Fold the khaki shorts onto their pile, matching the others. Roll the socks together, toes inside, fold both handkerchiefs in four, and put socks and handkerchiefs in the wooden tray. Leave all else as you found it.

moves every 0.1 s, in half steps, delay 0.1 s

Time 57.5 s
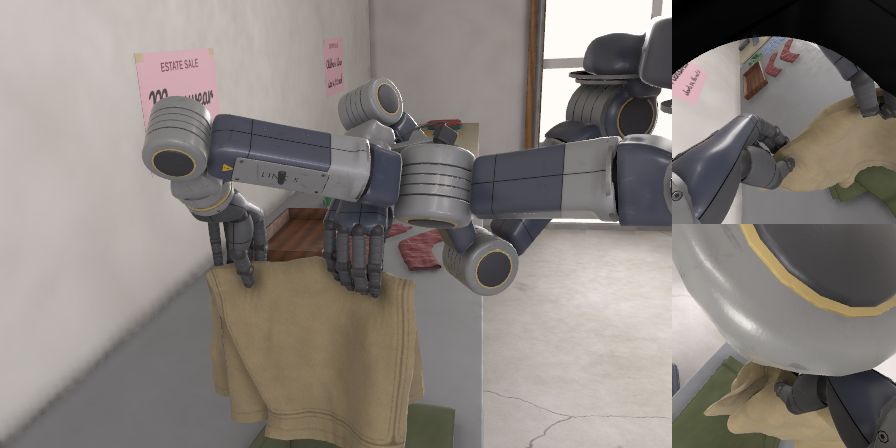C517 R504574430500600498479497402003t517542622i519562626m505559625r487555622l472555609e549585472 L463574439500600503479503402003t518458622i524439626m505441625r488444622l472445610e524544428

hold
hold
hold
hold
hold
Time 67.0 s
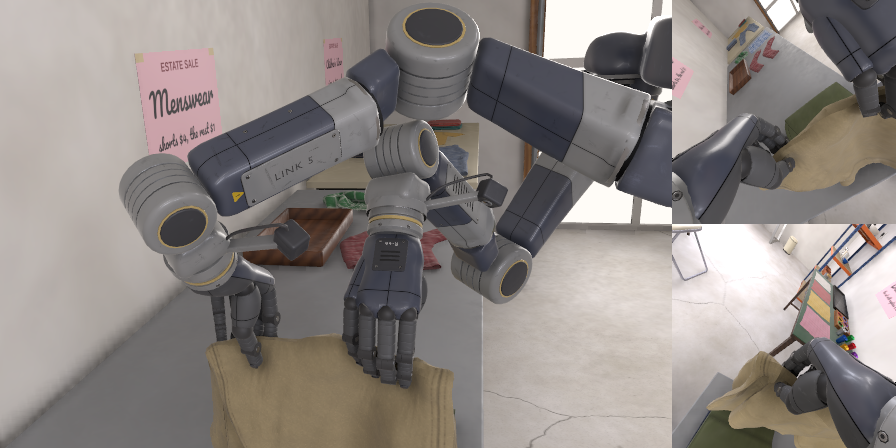C517 R509584395500600499474499403003t517542622i519562626m505559625r487555622l472555609e551584463 L469584405500600499474499404003t518458622i524439626m505441625r488444622l472445610e521507415

R508522526494500501500 L508522526496500502500
R508520526496500502500 L510520527494500501500
R510518527495500504500 L509518529493500502500
R510516530494500501500 L510516530e513518529
R510514530494500501500 L510514530496500502500
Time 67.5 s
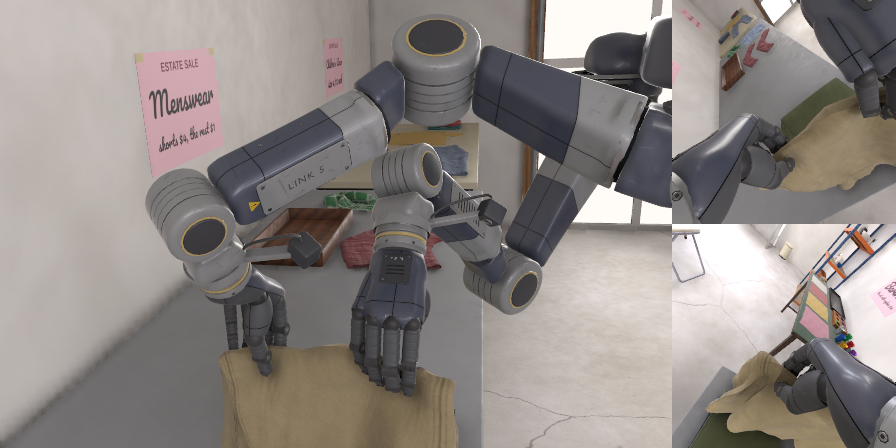C517 R511591401498600494474494404003t517542622i519562626m505559625r487555622l472555609e558592470 L471591412498600494474494404003t518458622i524439626m505441625r488444622l472445610e523509421

R510514530496500502500m500487494 L510514530494500501500
R510514530496500502500 L509514532493500502500r500502499
R510516530496500502500 L510516530
R510516530496500502500 L509516529496498502500
R509518529494500501500 L509516529493498502500
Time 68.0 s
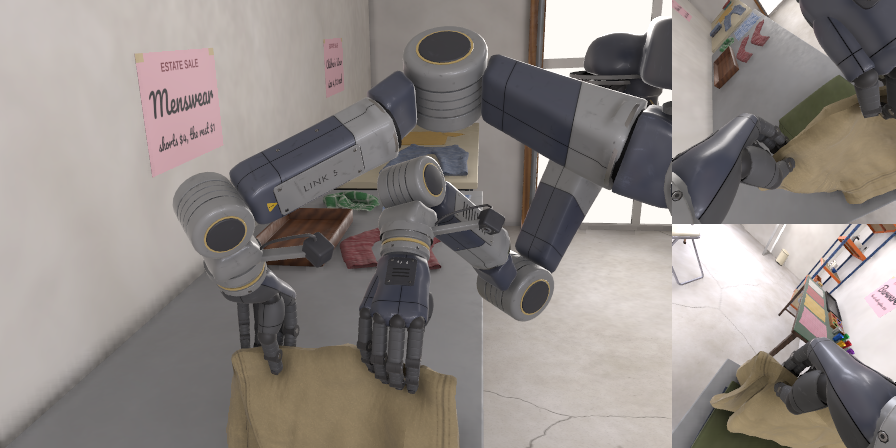C517 R513595409497599489474489404003t516543622i519562626m504559625r487555622l472555609e564598475 L473595420497599490474489404003t518458622i524439626m505441625r488445622l472445610e528513428

R509518529494500501500 L509516529493500502500
R509518529494500501500 L509516529494500501500
R510516527494500501500 L509518529494500501500e509510514
R510518527496502502500 L510518527493500502500e512504514
R510518527495502504500 L510518527495500504500e511512516
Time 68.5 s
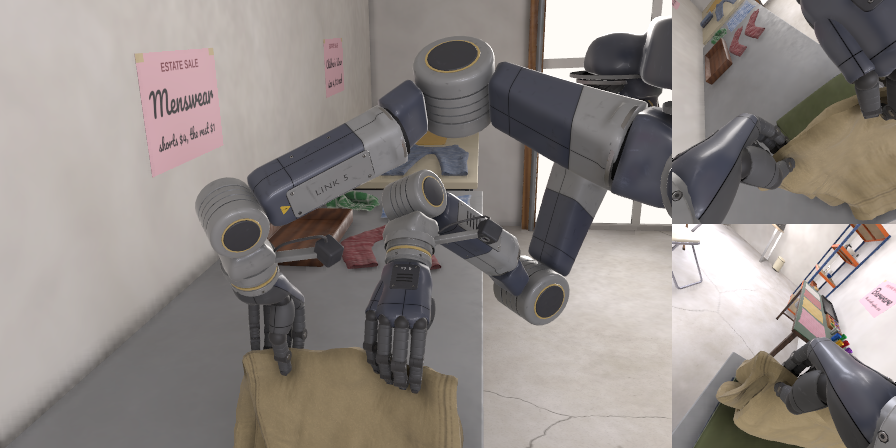C517 R515601417496599484475483405003t516543621i519562626m504559625r487555622l472555609e573602480 L475601428496599484474483405003t518458622i524439626m505441625r488445622l472445610e532515434

R510518527493500502500 L509516529496500502500e511516516
R509516529494500501500 L508516526494500501500e511512513
R508516526496500502500 L509516524493500502500
R507514520496500502500 L507514520
R505510514 L505508514497500500500
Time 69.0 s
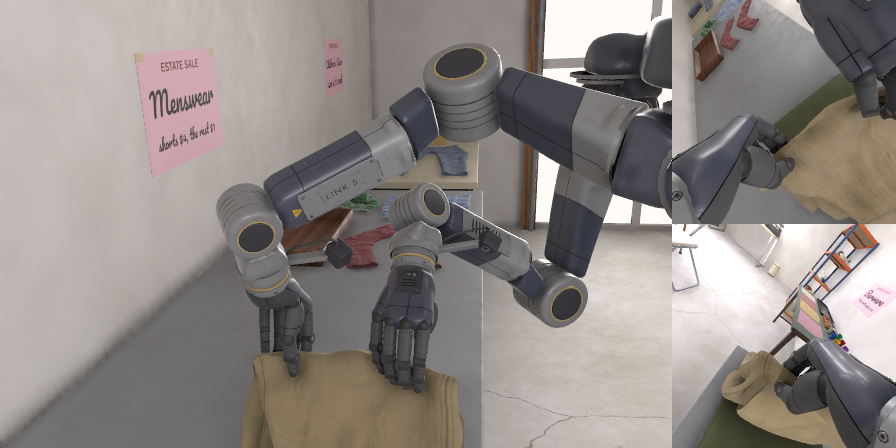C517 R517606425494597478475477406003t516543621i519562626m504559625r487555622l472555609e583606484 L477606436494597478475477406003t518458622i524439626m505441625r488445622l472445610e536518439

R504504508 L504504508
L502502504499500502500
R503500500499500502500
hold
hold
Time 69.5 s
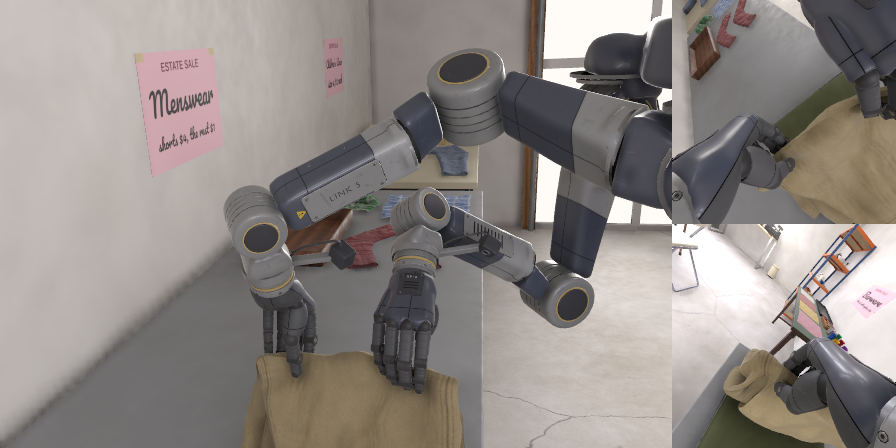C517 R517607427493597477475476406003t516543621i519562626m504559625r487555622l472555609e584606484 L477607438494597477475476406003t518458622i524439626m505441625r488445622l472445610e537519440

hold
hold
R502498497 L502498497
L501498496
hold
hold
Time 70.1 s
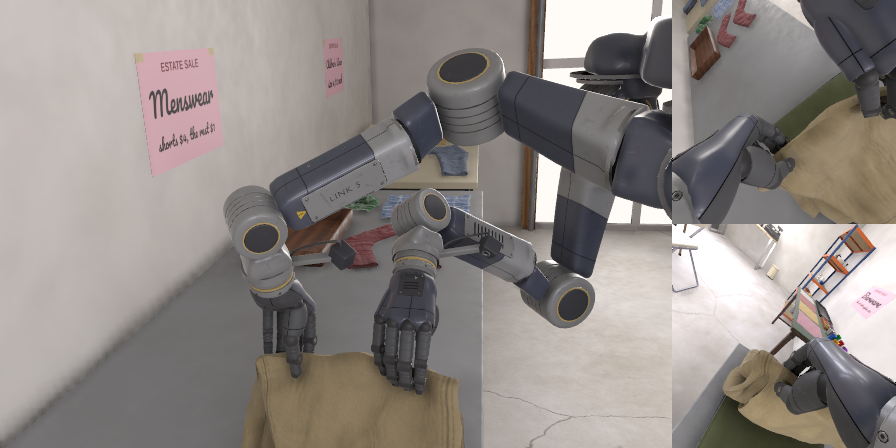C517 R517607427493597477475476406003t516543621i519562626m504559625r487555622l472555609e584606484 L477607437493597477475476406003t518458622i524439626m505441625r488445622l472445610e537519440

hold
R503500502 L503502502
R504504505497500500500 L504504508
R505506514 L505506514497500500500
R507510520496502502500 L507508520493500502500
R509512524493502502500 L508512523493500502500
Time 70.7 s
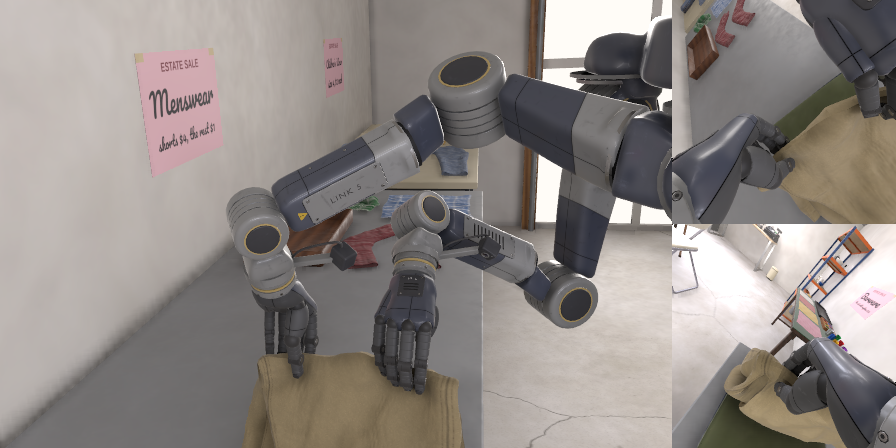C517 R518609429493596475475474407003t516543621i519562626m504559625r487555622l472555609e587607485 L477609440493596474475473407003t518458622i524439626m505441625r488445622l472445610e538521442

R510514527493500502500 L508514526493500502500
R510516527493500502500 L508516526493500502500
R508518526493500502500 L510518527493500502500
R508518526493500502500 L510518527493500502500e508514509
R508518526493500502500 L508518526493500502500
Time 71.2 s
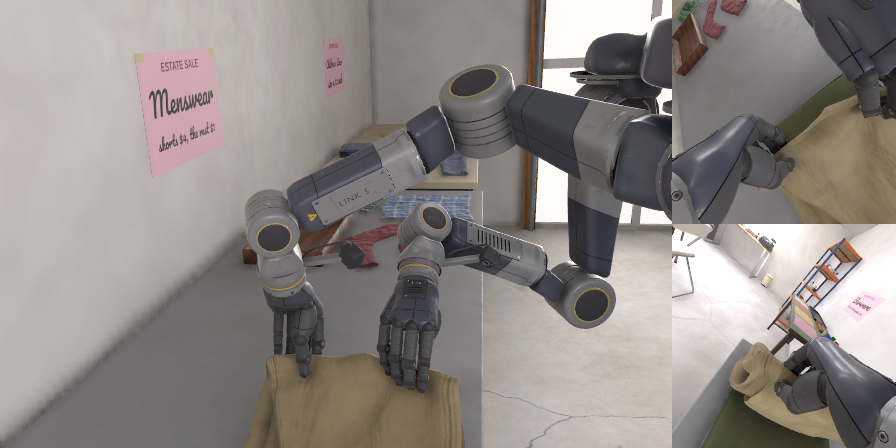C517 R520614436491595469476467409003t516543621i519562626m504559625r487555622l472555609e594608486 L479614447491595469475468409003t518458622i524439626m505441625r488445622l472445610e542524445

R509518524493500502500 L508518526493500502500
R508520526493502502500i501471487 L507518525493500502500
R509520524492500501500 L508520523492500501500
R508520523492500501500 L508520523490500503500
R508522523492500501500 L508522523492500504500
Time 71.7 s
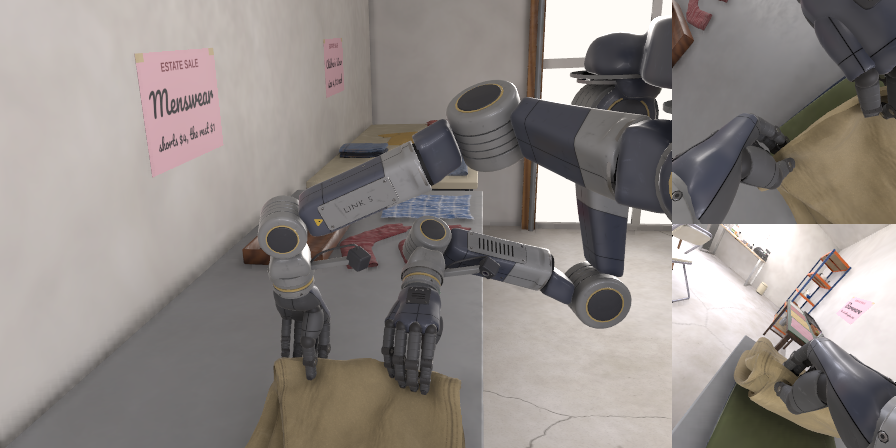C517 R522619443490592461476460411003t517543621i519563626m504559625r487555622l472555609e601609486 L481619454490592462476460411003t518458622i524439626m505441625r488445622l472445610e545529447

R508524523490500503500i501471487 L508522523492500504500
R509524522492500504500 L507522520490500503500
R507522520493502502500 L507524520490500503500
R507524520492502501500 L507524520490500503500
R506524522490500503500 L507524520490500503500
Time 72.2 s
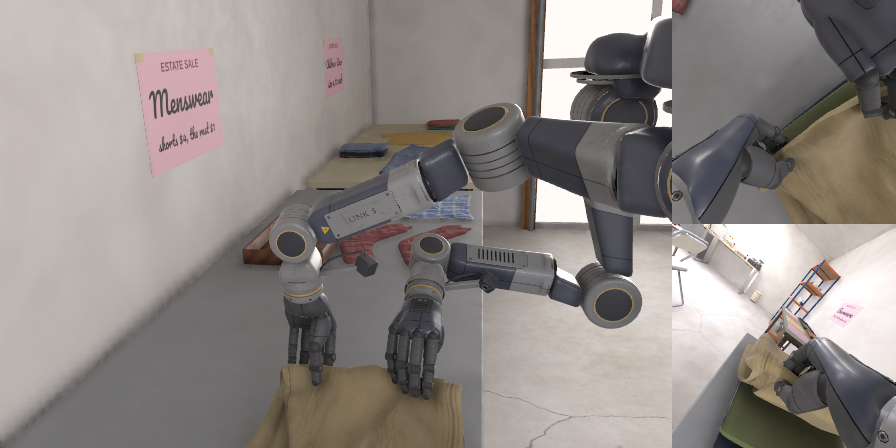C517 R523627450487587453477451416003t517543621i520563626m504559625r487555622l472555609e606608485 L483627461487587453477451416003t518458622i524439626m505441625r488445622l472445610e548538449

R506524522490500503500 L506524522492500504500
R507524520490500503500 L506522519492500504500
R509520519493500502500 L507520518493500502500e492522494
R507516515494502501500 L505516516494500501500e487518491
R504512511494502501500 L504510511494500501500e489514492
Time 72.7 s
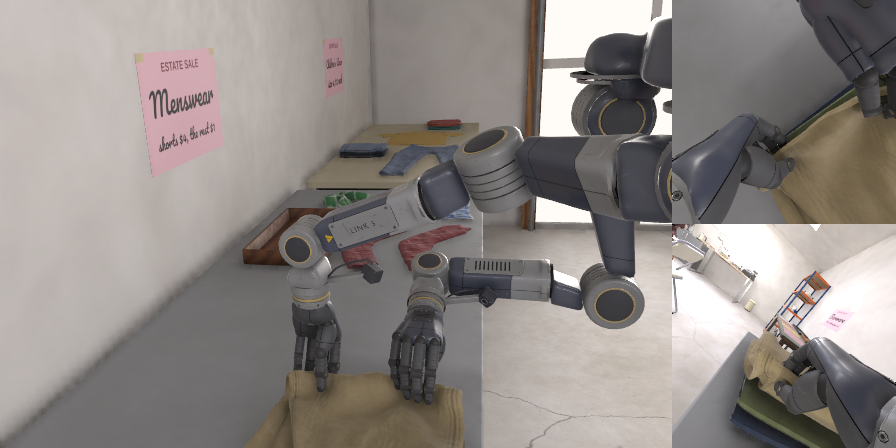C517 R524633455485583446478444420003t517543621i520563626m504559625r487555622l472555609e607608485 L484633466485583446478444420003t518458622i524439626m505441625r488445622l472445610e547545448

R504508505 L504506505
R503504502
L501500498
hold
hold
hold
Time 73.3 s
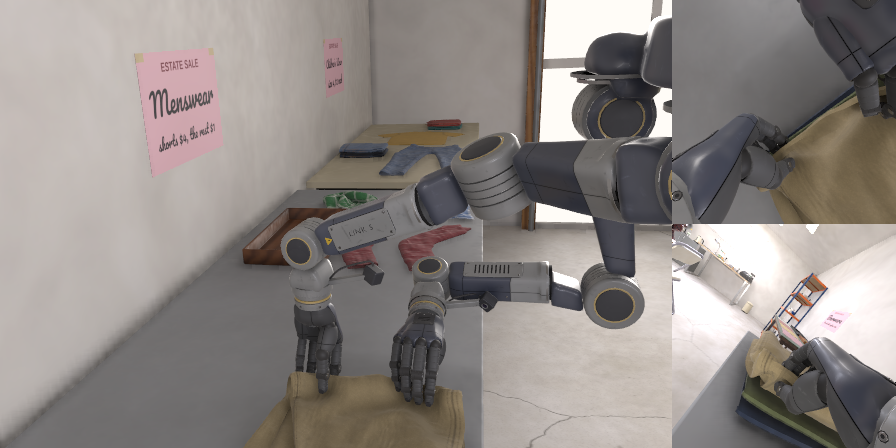C517 R525634456485582445478443421003t517543621i520563626m504559625r487555622l472555609e607608484 L484634467485582445478443421003t518458622i524439626m505441625r488445622l472445610e547546447

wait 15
R501496498 L501496498
R501496498500500500500t504532481i500472489m501488495 Lt503465480i496525490m500512495
R501496498t502524488i500478492m501491496r501497498l500501500 L501496498t501474487i496519493m499509497r500500499l500499500
R503496500t500504499i501490497m501498499r500503499l500506500 L501496498t498494497i498508497m499502499r500496500l500494500
R503496500t498490502i502499499m500503500r500507500l500508500 L501494498t498509501i500500499m500497500r500492500l500492500
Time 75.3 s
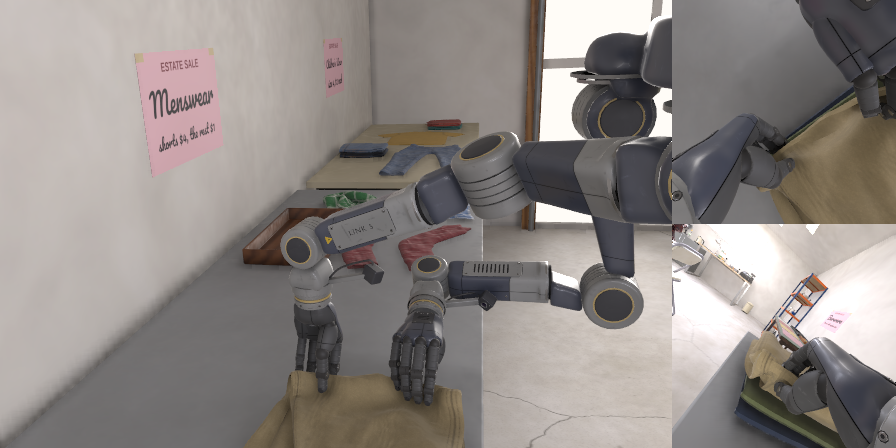C517 R525633456485582445479443421003t517542622i520562626m504559625r487556622l472556609e607608485 L484633467485582445478443421004t517458623i521439626m504441625r487444622l472444610e547546447

R502496497t498490502l500507500 L501494498t498509502r500494500
R502496497t498487501i501505499m500506500r500508500l500507500 L501494498t498513502i500495500m500494500r500493500l501493500
R501496498t499490501m500504500r500504500l500504500 Lt498510501m500496500r500496500
R501494498t499492500i500506500m500506500r500505500l500506500 L502496497t499507500i500493500m500494500r500495500l500494500
R501494498t500497500r500504500l500505500 L502494497t500502500i500497500m500497500l500497500
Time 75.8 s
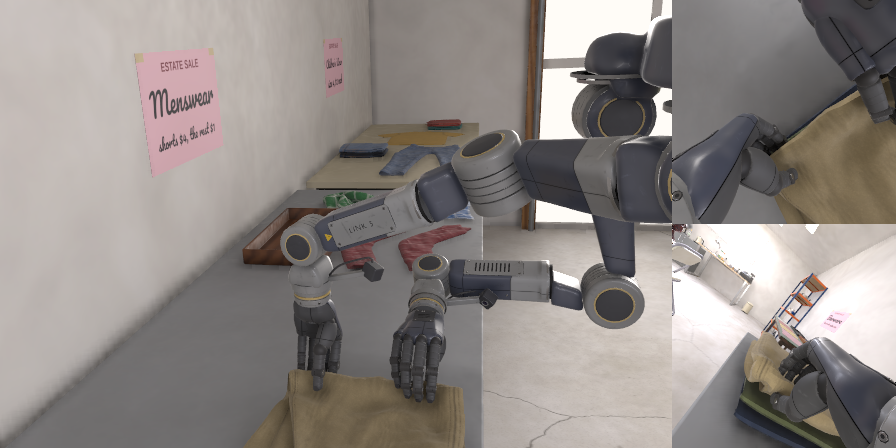C517 R525632456485582445478443421024t515526624i522565625m504565625r487566622l472567609e607608484 L484632467485582445478443421024t514473625i521434625m504435625r487434622l473433610e547545447

R502492501t500497500i500505500m500505500r500505500l500506500 L503492502t501503500i500496500m500495500r500495500l500495500
R503490502i500503500 L502490504
R502494501t500499500 Le506514499
Le511528498
L504500498e507530498
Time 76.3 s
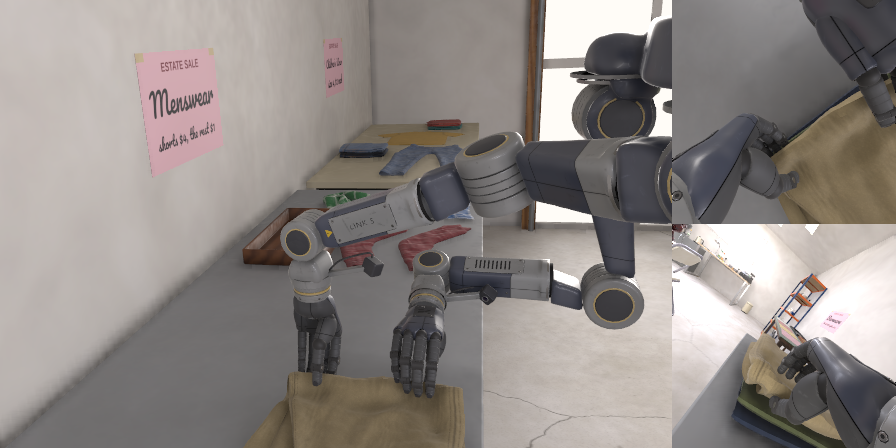C517 R525631457485582445478443421033t515523624i521570625m504571625r487571622l472573609e607608484 L484631468485582445478443421033t515477625i521429625m504429625r487429622l473427610e548546448

Le508530496
Le508534493
Le503532492
Le503530490
Le501532488
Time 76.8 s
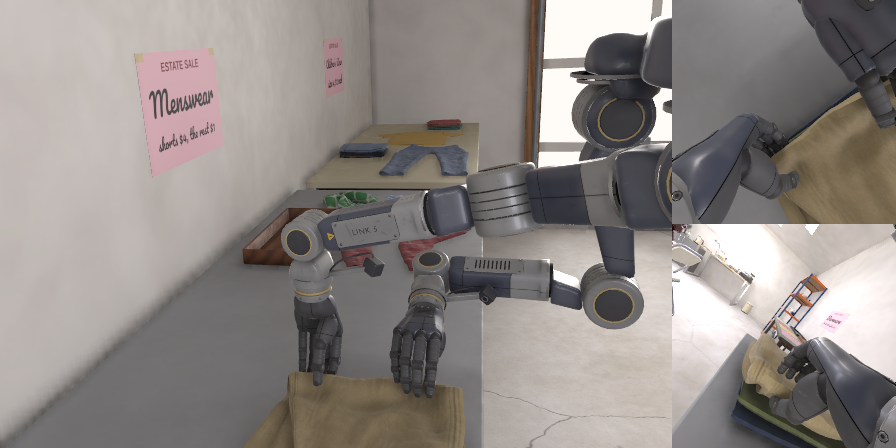C517 R525631457485582445478443421033t515523624i521570625m504571625r487571622l472574609e607608484 L484631468485582445478443421033t515477625i521429625m504429625r487429622l473427610e551554447

Le498530486
Le496530485
R503492502t500499500i500502500m500501500r500502500l500501500 L502492501t500502500i500498500m500498500r500498500l500498500e497522488
R506480509 L504480511e496506495
R507470515m500501500 L509468519m500499500
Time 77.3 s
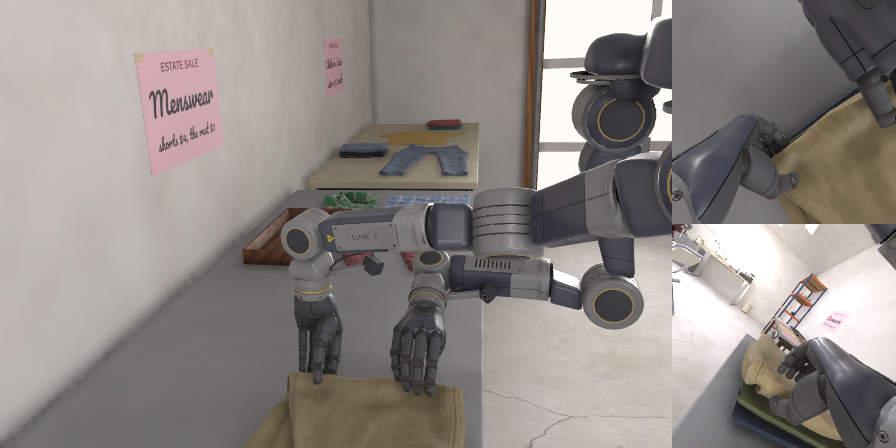C517 R525630457485582445478443421034t514522624i521571625m504571625r487572622l472574609e607609484 L484630469485582445478443421035t515478625i521428625m504428625r487428622l473426610e551562444

R507464520 L509460524
R508464523 L509458522502498501500
R508466526504502498500 L508462513507494500500
R508468526510506497500 L508464509514492498500
R509468524511508496500 L508466506517492497500
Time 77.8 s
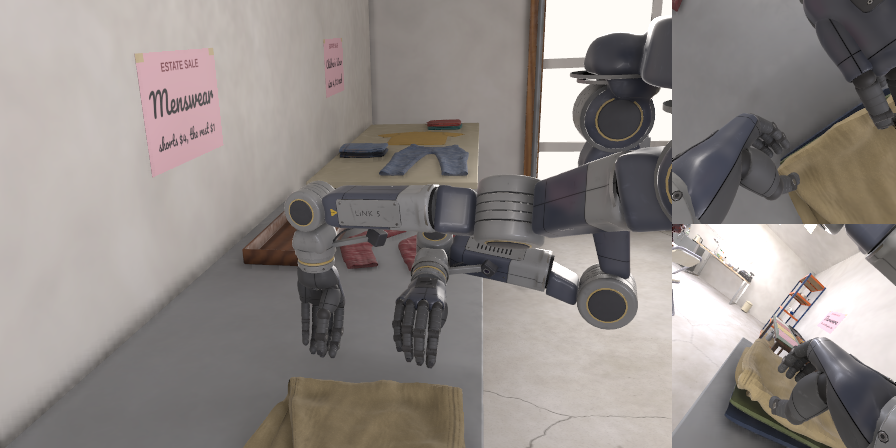C517 R527620465485584448476446420035t514522624i521572625m504572625r487573622l472574609e605608484 L487619475487585449481448417036t515479625i521427625m504428625r487427622l473425610e553558447

R511470526512510494500 L509470502517490497500
R510470527514510495500 L512472501515490496500
R509472529514510495500 L512472501514492498500
R510474527512510494500 L512472501516492499500
R510474527512512494500 L513474499517490497500
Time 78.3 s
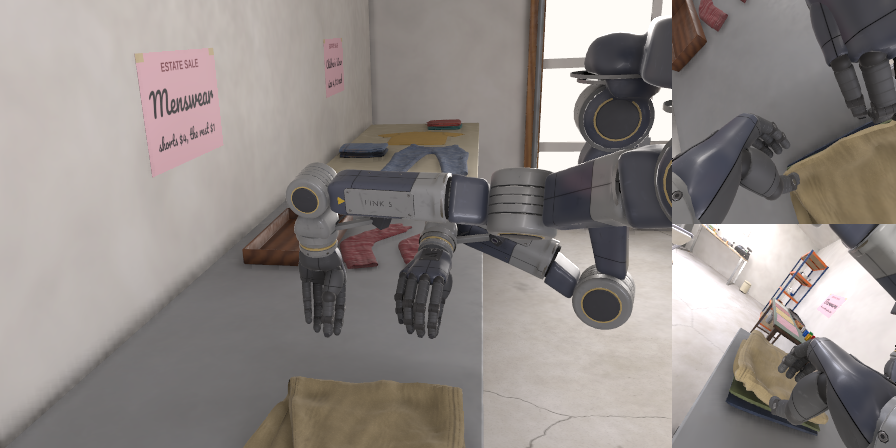C517 R529613473485590459466456417035t514522624i521572625m504572625r487573622l472574609e604609484 L489612476492592461487460409036t515479625i521427625m504428625r487427622l473425610e557557449

R509476529514512495500 L516476499517490497500
R510478530514510495500 L515478496517490497500e520488510
R510480530514510495500 L516482495517490497500
R510482530511508496500 L516486495514492498500
R510484527511508496500 L516488495512492497500
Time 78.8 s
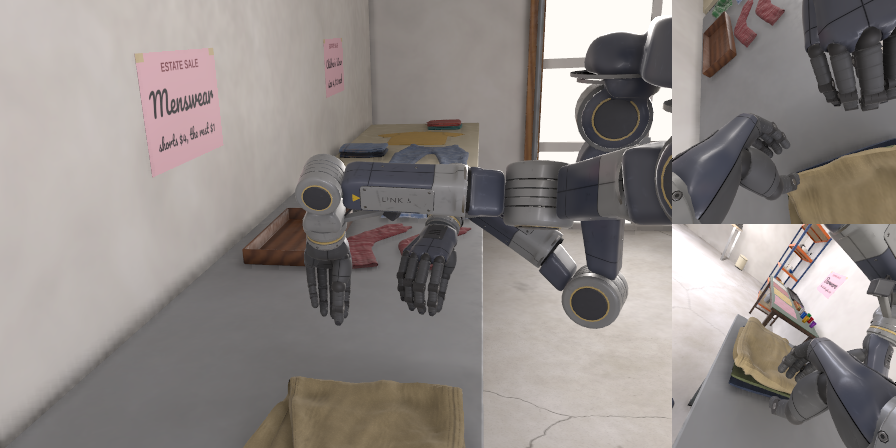C517 R532607482485595472455468416035t514522624i521572625m504572625r487573622l472574609e601608485 L493606477498597476495476403036t515479625i521427625m504428625r487427622l473425610e564555452

R509488522510506497500 L512492494511494498500
R505492514507504498500e494500511 L508494496507496500500
R502496507e499500512 L505496496503498500500
L504498498
R502500497500500500500
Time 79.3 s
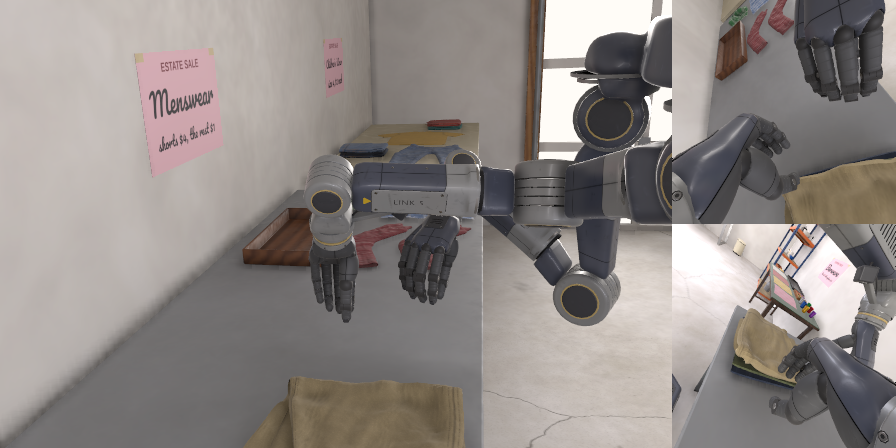C517 R533605487487597478451474417035t514522624i521572625m504572625r487573622l472574609e598608488 L496605476500598483499483402036t515479625i521427625m504428625r487427622l473425610e567555453

hold
hold
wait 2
B500498500
B500494500
B499489500
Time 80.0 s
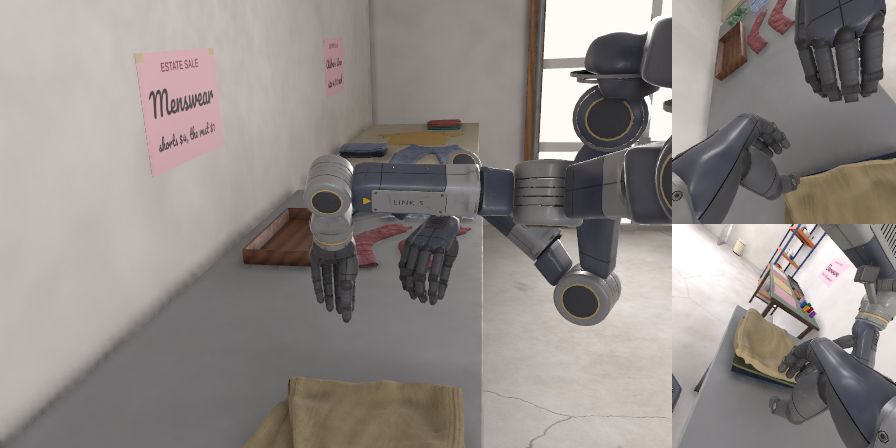C517 R533605488487597478451474417035t514522624i521572625m504572625r487573622l472574609e598608488 L496605477500598483499483402036t515479625i521427625m504428625r487427622l473425610e567555453

B498485500
B498480500
B498476500
B498472500
B498469500
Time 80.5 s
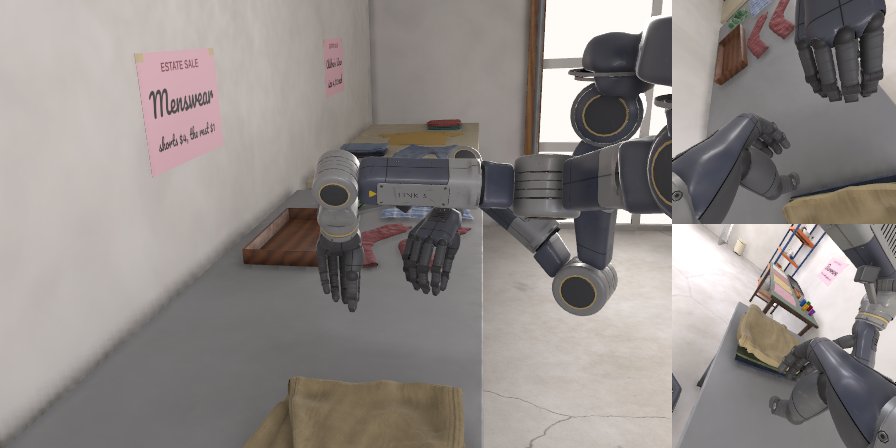C517 R536605498487597478451474417035t514522624i521572625m504572625r487573622l472574609e601608497 L499605487500598483499483402036t515479625i521427625m504428625r487427622l473425610e570555462

B497465500
B497461500
B497457500
B496453500
B496450501
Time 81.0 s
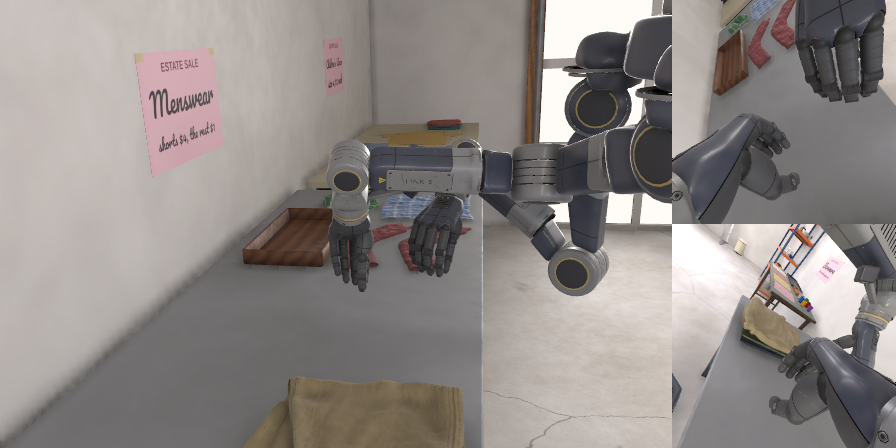C517 R542605519487597478451474417035t514522624i521572625m504572625r487573622l472574609e606608517 L504605508500598483499483402036t515479625i521427625m504428625r487427622l473425610e575555482

B496448501
B495446500
B495443500
B495440500
B495438500
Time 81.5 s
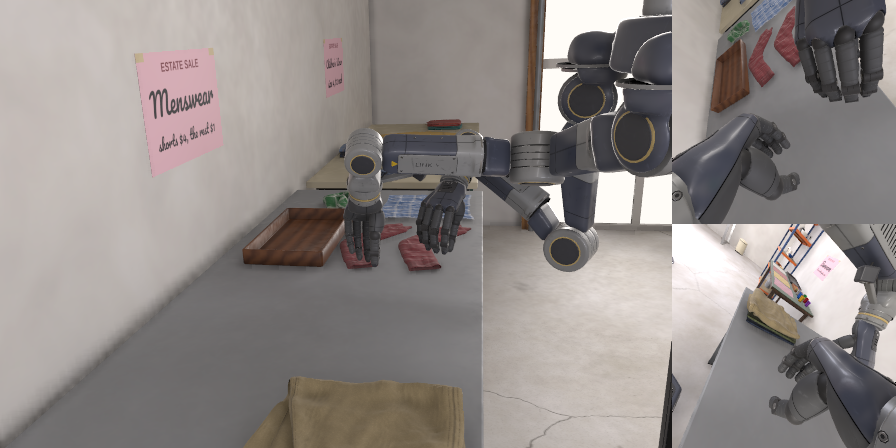C517 R549605548487597478451474417035t514522624i521572625m504572625r487573622l472574609e613608546 L512605538500598483499483402036t515479625i521427625m504428625r487427622l473425610e582555511

B495437500
B495436500
B494435501
B494434501
B495434500
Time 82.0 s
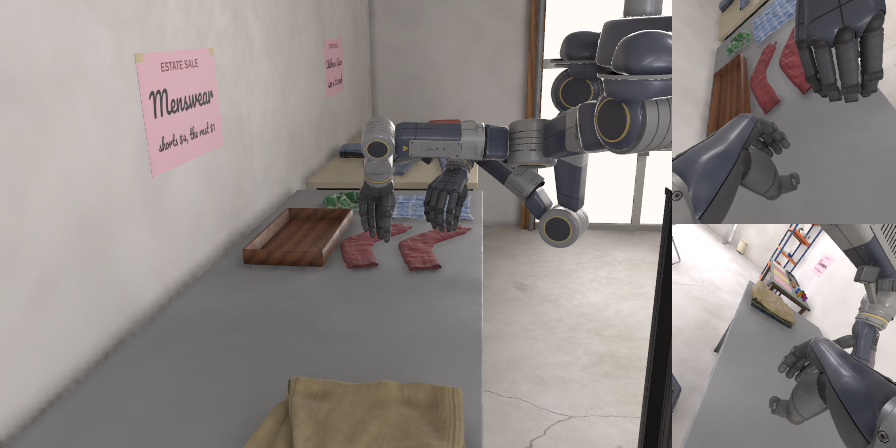C517 R558605583487597478451474417035t514522624i521572625m504572625r487573622l472574609e622608580 L521605573500598482499482402036t515479625i521427625m504428625r487427622l473425610e591555546

B495433500
B495433500
B494434500
B494435500
B495436501
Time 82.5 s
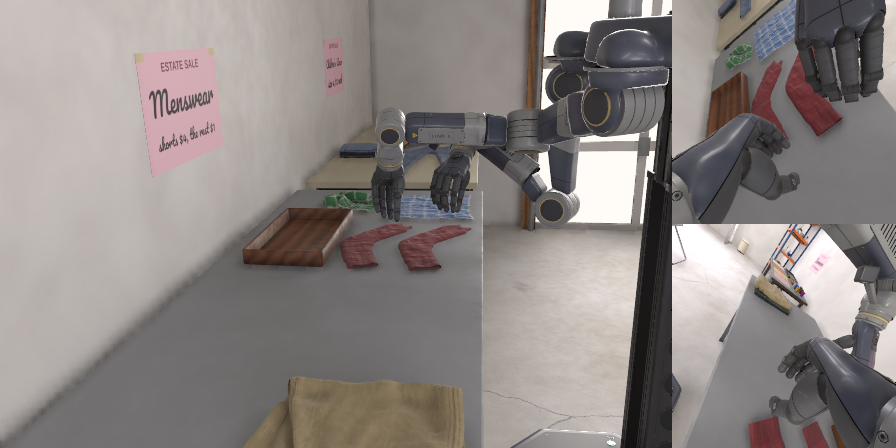C517 R568605620487597478451474417035t514522624i521572625m504572625r487573622l472574609e632608617 L530605609500598482499482402036t515479625i521427625m504428625r487427622l473425610e601555582

B495437501
B495439500
B495441500
B495443500
B495445500
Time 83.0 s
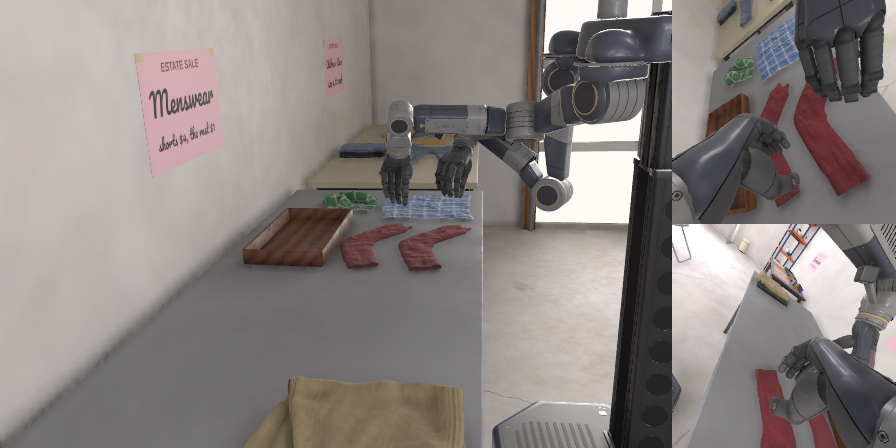C517 R577605653487597478452474416035t514522624i521572625m504572625r487573622l472574609e641608650 L539605642500598482499482402036t515479625i521427625m504428625r487427622l473425610e610555616

B496448500
B496451500
B496454500
B497458501
B497461501
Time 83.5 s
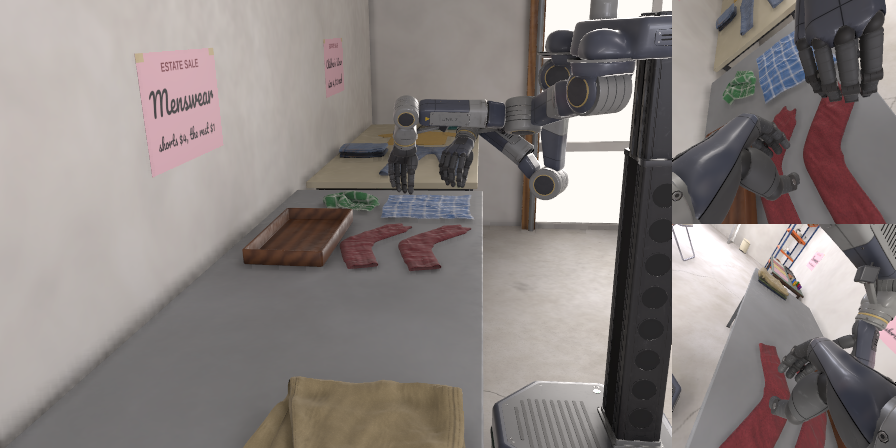C517 R584605680487597478452474416035t514522624i521572625m504572625r487573622l472574609e648608678 L546605669500598482499482402036t515479625i521427625m504428625r487427622l473425610e617555644

B497465500
B497469500
B498473500
B498477500
B499481500
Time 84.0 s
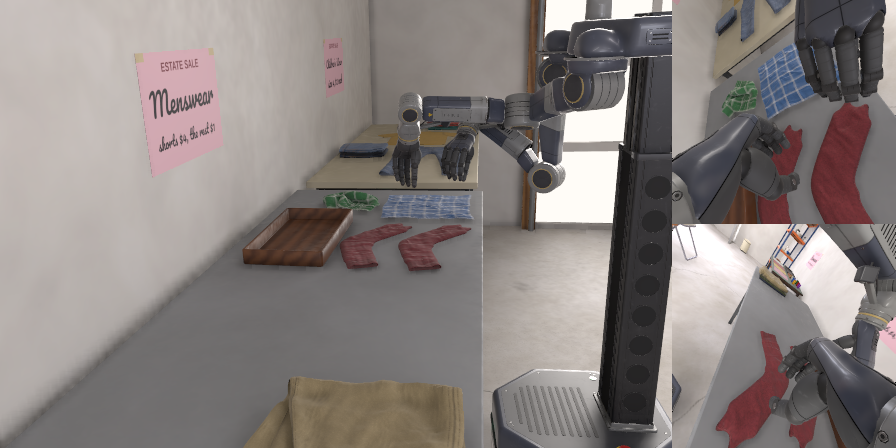C517 R588605698487597478452474416035t514522624i521572625m504572625r487573622l472574609e653608697 L550605687500598482499482402036t515479625i521427625m504428625r487427622l473425610e622555662

B499485500
B499490500
B499494500
hold
hold
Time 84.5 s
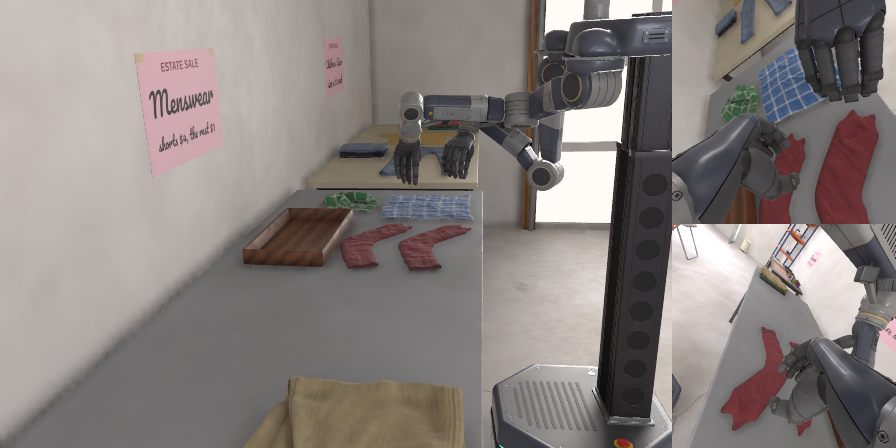C517 R590605704487597478452474416035t514522624i521572625m504572625r487573622l472574609e655608704 L552605693500598482499482402036t515479625i521427625m504428625r487427622l473425610e623555669

hold
hold
hold
R497500500t501497500i500502500m500503500r500502500l500503500 L498498493t500502500i500498500m500498500r500498500l500498500
R488500499501502498500t501495500i500504500m500504500r500504500l500505500 L492498484t500504500i500497500m500496500r500497500l500496500
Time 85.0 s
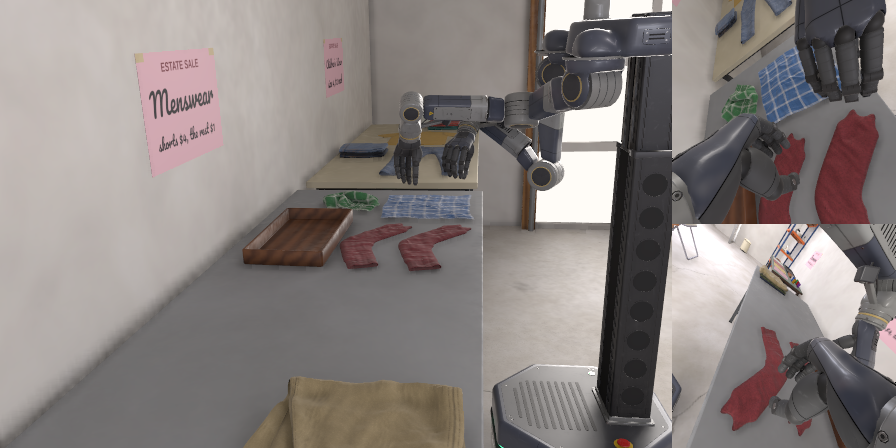C517 R589605703487597478452474416035t514522624i521572625m504572625r487573622l472574609e654608704 L552605692500598482499482402037t515479625i521427625m504428625r487427622l473425610e623555669

R476500499504504498500l500504500 L480500473503500500500i500497500r500497500
R466502502504504498500 L471502461504498501500
R456504505504506498500 L466504452504498501500
R452508507504508498500 L461504449506500499500
R452510507504508498500 L458506446506500499500e451496482
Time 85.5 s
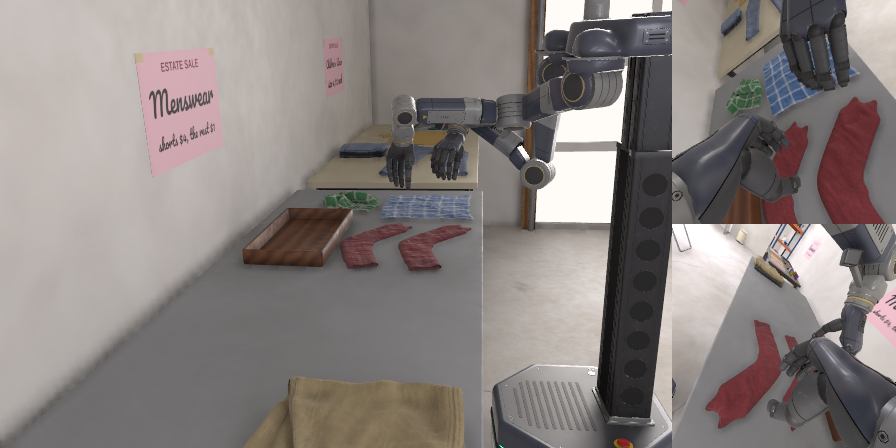C517 R579607705488598481447478418044t515517624i521576625m504576625r487577622l472579609e648608707 L543606682500599486500486401044t515482625i521424625m504424625r487424622l472422610e615556666

R451512506505508496500 L459510445504498501500e453498480
R451514506507508498500 L460510446506498502500e457502478
R452514507506508499500 L462512447507500500500e453504473
R454516506504508498500 L462514447506500499500e451504469
R454520506505510496500 L462518447506498499500e452504467
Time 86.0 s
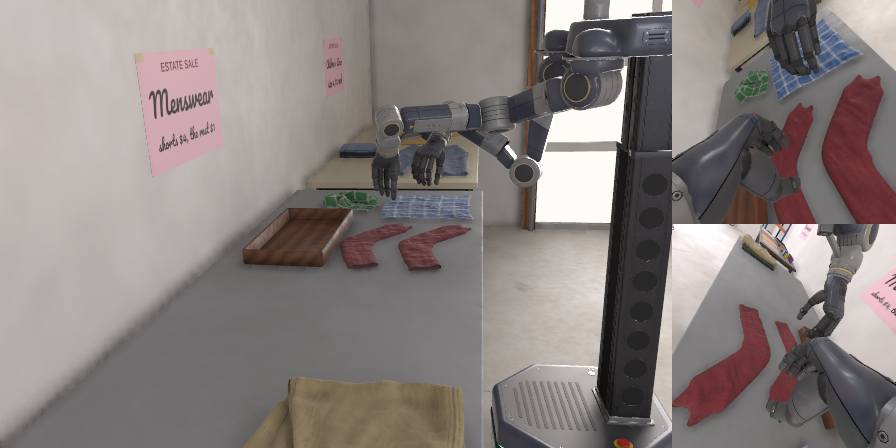C517 R565611708490599487440484422044t515517624i521576625m504576625r487577622l472579609e640606710 L531609668500600491501491400044t515482625i521424625m504424625r487424622l472422610e602556660

R454522506507510498500 L462520447506498502500e453504466
R455522504507508498500 L462520447506498502500
R457522501505510496500 L464520448504498501500
R458524499505510496500 L465522449506500499500
R458526496504508498500 L467526451504500501500
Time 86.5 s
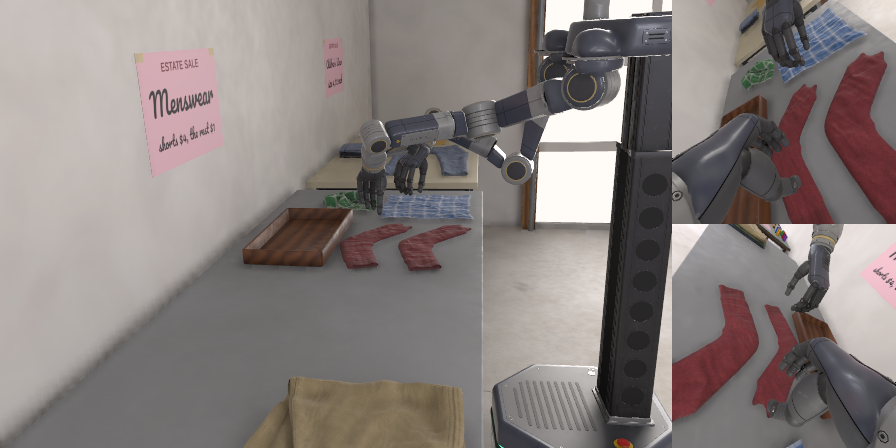C517 R553617709494599492433490427044t515517624i521576625m504576625r487577622l472579609e635604711 L521615655500600496502496400044t515482625i521424625m504424625r487424622l472422610e592557651

R459530492504508498500 L467530451504498501500
R462532492504510498500 L468532452504498501500
R466534489504510498500 L472536454504498501500
R472538491505510496500 L475544459504498501500
R478544493505510496500 L479548467504500501500
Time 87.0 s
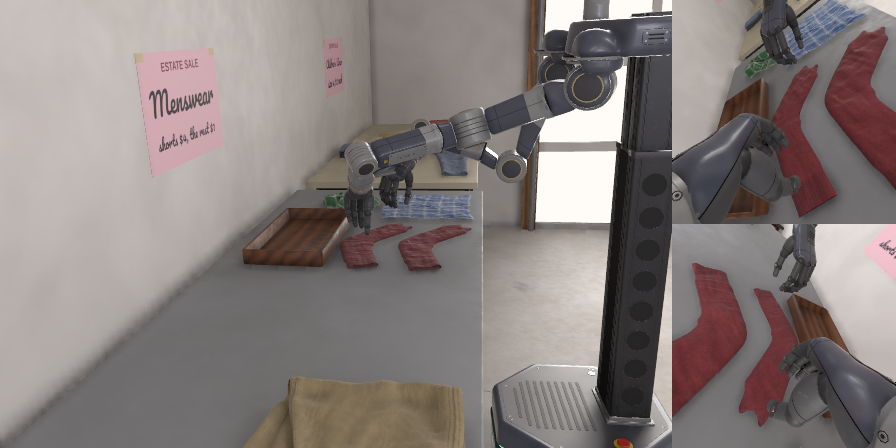C517 R542627708496600496427495432044t515517624i521576625m504576625r487577622l472579609e631603711 L512625642500600500504500400044t515482625i521424625m504424625r487424622l472422610e581560637

R489542494 L487550481503500502500
R500538497500502500500 L497546490
R503526500500502500500 L502532497502498501500
R503514500 L504518501
R502506501 L502508501e496496492
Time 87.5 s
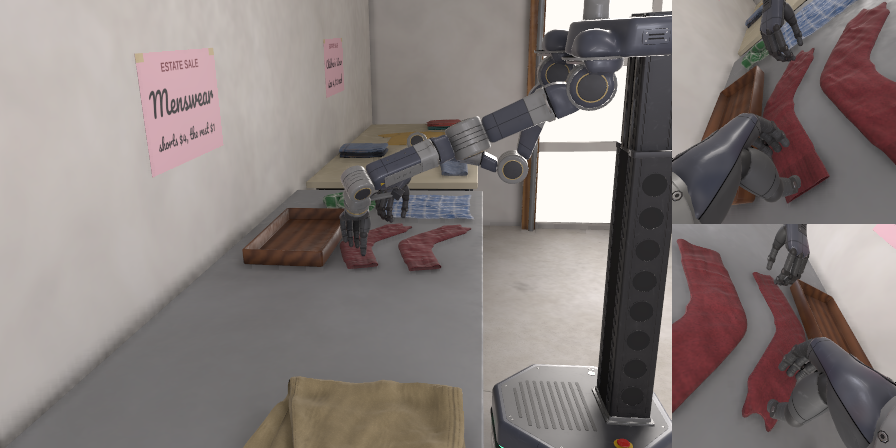C517 R539637707498600498424497435044t515517624i521576625m504576625r487577622l472579609e631603711 L509637639500600503504503400044t515482625i521424625m504424625r487424622l472422610e578564626

hold
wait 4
L504498498
hold
L506498499
hold
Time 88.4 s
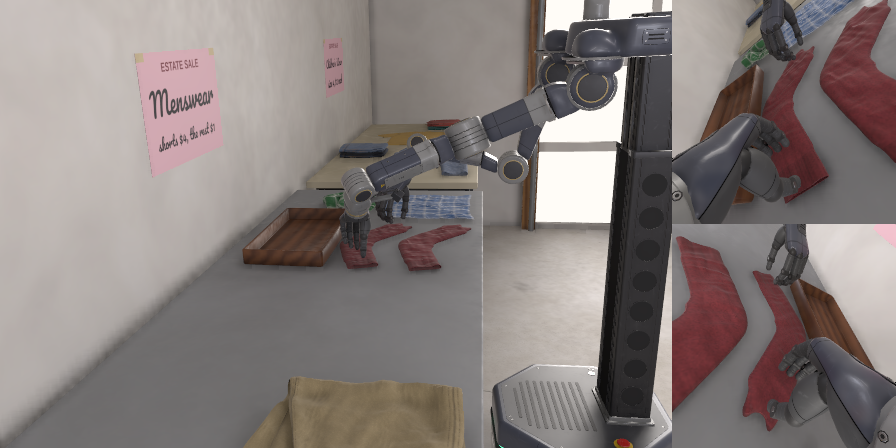C517 R539637707498600498424497435044t515517624i521576625m504576625r487577622l472579609e631603710 L509637639500600503505503400044t515482625i521424625m504424625r487424622l472422610e577564626

L503498500
hold
R501500498
R501502498 L503502500
R501506498 L503506500
R501512498 L504512501
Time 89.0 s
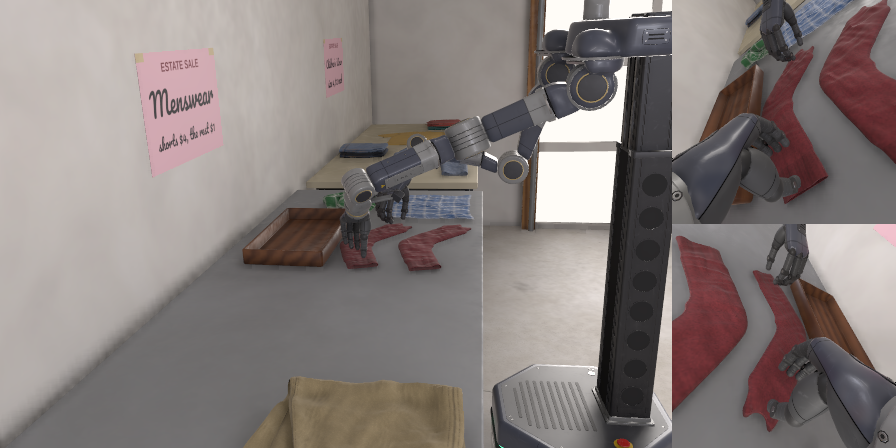C517 R539638707498600498424497435044t515517624i521576625m504576625r487577622l472579609e631603710 L509638639500600503504503400044t515482625i521424625m504424625r487424622l472422610e577564626

R500516497 L503514502
R500516497 L503516502
R502516497 L503516502
R501514498 L503514502
R501512498 L504512501
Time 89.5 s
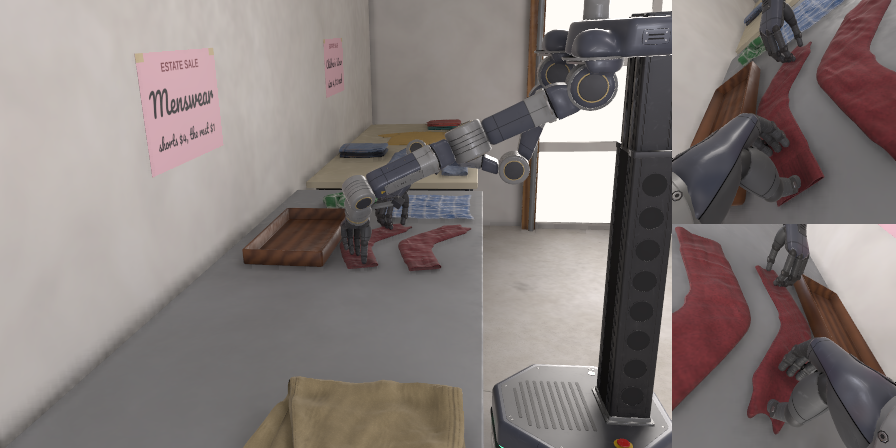C517 R539643707498600498424497435044t515517624i521576625m504576625r487577622l472579609e632603710 L509643639500600503505503400044t515482625i521424625m504424625r487424622l472422610e577566624

R501508498 L504508501
R501504498
L503502500
hold
hold
